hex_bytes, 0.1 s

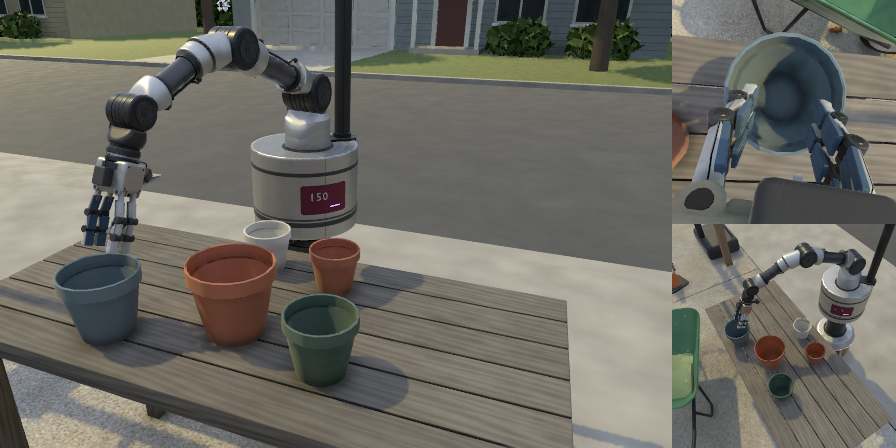R -453 430 923, -20 91 -36, -87 0 49, 59. Camera 626, 0 39 92, 100 0 0

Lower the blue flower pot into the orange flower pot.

81880C8A580080080082D
